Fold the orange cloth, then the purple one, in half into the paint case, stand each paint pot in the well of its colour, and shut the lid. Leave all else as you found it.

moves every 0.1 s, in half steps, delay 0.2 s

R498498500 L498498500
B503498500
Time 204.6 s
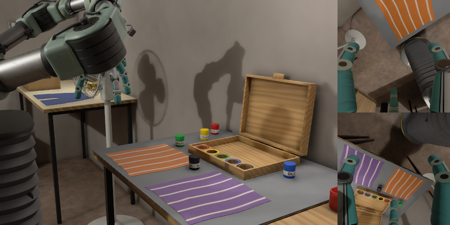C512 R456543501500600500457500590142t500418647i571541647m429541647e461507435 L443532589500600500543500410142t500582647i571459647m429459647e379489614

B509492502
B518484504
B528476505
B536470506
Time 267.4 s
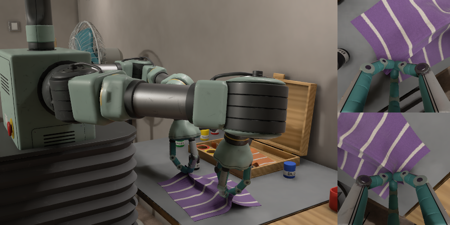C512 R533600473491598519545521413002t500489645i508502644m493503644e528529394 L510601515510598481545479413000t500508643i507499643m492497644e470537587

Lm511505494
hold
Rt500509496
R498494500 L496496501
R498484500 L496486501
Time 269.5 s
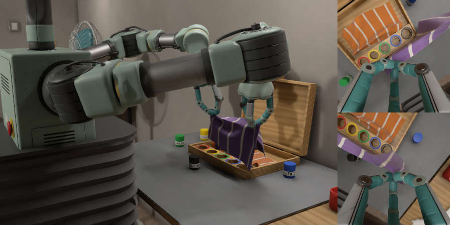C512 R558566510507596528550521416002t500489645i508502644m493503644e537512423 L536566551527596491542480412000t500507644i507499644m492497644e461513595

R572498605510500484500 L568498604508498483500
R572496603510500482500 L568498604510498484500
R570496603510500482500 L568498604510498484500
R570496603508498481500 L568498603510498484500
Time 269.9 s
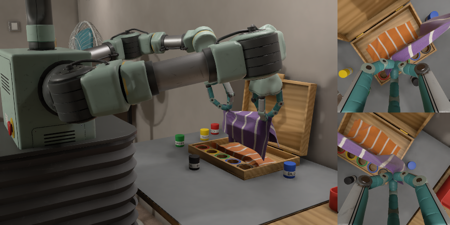C512 R573566532517593533553520418002t500489645i508502644m493503644e539514446 L551566573537593496541480411000t500507643i507499644m492497644e461516596

R570502601508498483500 L566502600508498483500
R565522588510498484500 L561522587510498484500
R555546567510500484500 L553546569509498486500
R540568541507500485500 L538566541509500488500
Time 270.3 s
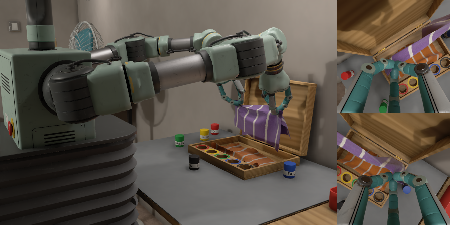C512 R586567551525589538556519419002t500489645i508502644m493503644e536518467 L564568592546589501540481411000t500507643i507499644m492497644e466520592

R523578517506502489500 L521576519506500489500
R493572494503500497500 L489570494501500496500
R466558476497500503500 L461556479497500503500
R447544468494500509500 L445542470494500511500
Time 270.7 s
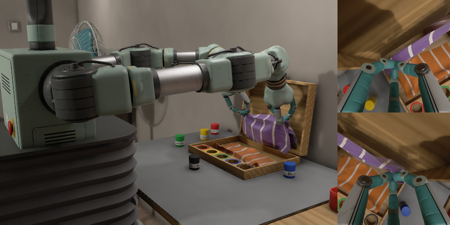C512 R591580557530586541557519420002t500489645i508502644m493503644e535527472 L569581597551586505539482410000t500507643i507499644m492497644e467529591

R442540465494500511500 L440538467493500513500e478522528
R442540467493500513500 L442538467493500513500e479524522
R446542468493500513500 L443540469493500513500
R447538470493500513500 L447538470493500513500
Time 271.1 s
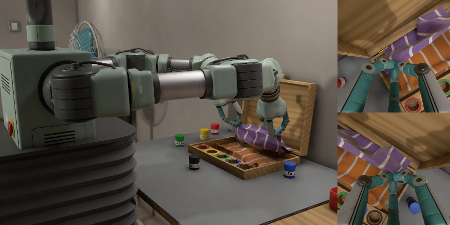C512 R582589551525589538556519419002t500489645i508502644m493503644e538530464 L559589592545589501541481411000t500507643i507499644m492497644e462533598

R449540471493500513500 L449538473493500513500
R449536471493500513500 L449538471493500513500
R453534473493500513500 L451536473493500513500
R458530477494500511500 L458530477494500511500
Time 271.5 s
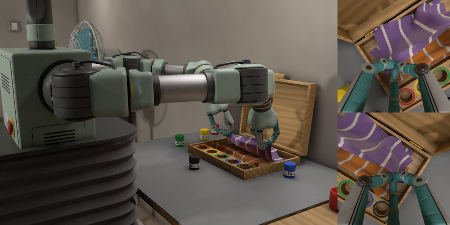C512 R574595546519592535554520418002t500489645i508502644m493503644e539531460 L551596587539592498542480411000t500507643i507499644m492497644e459535601

R467524481494500509500m510495494 L467522483494500509500m510504495
R480512488t500504498i494499497m505498497 L480510490t500500499i495500498m505501497
R489502494t500495500i504504501m496504501 L489502494t500508502i505494501m496496500
R495496497t500490501i510508502m489508502 L495498497t500514503i511491503m490492502
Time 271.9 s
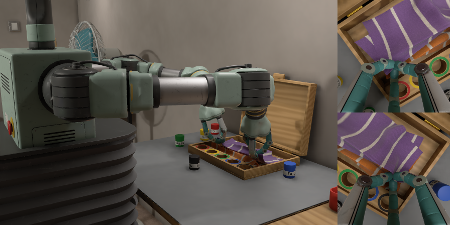C512 R566601542512594531553520418002t500489645i508502644m493503644e539534457 L543602583532594494543480412000t500507643i507499644m492497644e456537603

Rt500489501i511509502m488508502 L495496497t500514503i512490502m489492502
Lt500508501i509494502
Ri504503501 Lt500503501m496498501
hold
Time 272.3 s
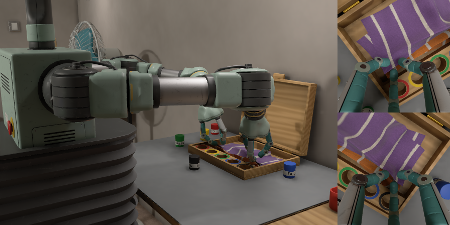C512 R566601542512594531553520418023t500479646i516510646m484509646e539533457 L543602583532595494543480412024t500521646i517490646m483490646e455537603

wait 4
R497496497 L498496498
L499496496
R497496495
hold
hold
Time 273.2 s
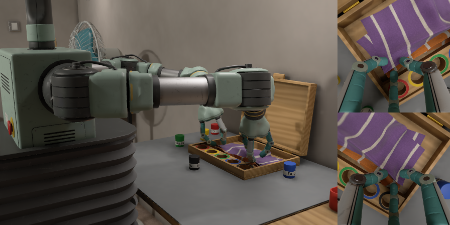C512 R566601542512594531553520418029t500478646i519511647m480511646e539533456 L543602582532594494543480412028t500522647i519489646m481489647e456537603

hold
R491488496 L491488496
R484476490t500496500i504502500m496502500 L482476490t500504499i503498500m497498500
R469450483500502500500t500489500i510505500m491505500 L469450483502498500500t500511499i510495500m491494500
R456430476498504502500t500490500i509505500 L456430476502494502500t500510500i509495500m491495500
